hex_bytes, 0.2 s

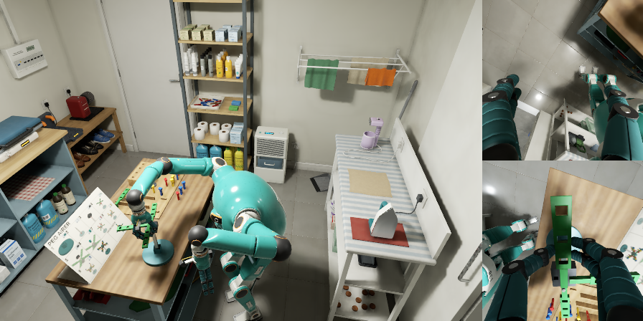R -466 1124 979, 3 100 -2, -99 3 -13, 20, tips 0 -18 145, 12 19 146, -12 18 147. L -164 1071 722, 0 100 0, -35 0 94, 126, tips 0 75 145, 12 -74 147, -12 -74 147. Base. Camera 2201, -1 58 81, 100 2 0

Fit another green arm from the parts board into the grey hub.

8047FF831800800800F6B800800800800800800800800800800800800800800800000800800800800800800800800800800800800
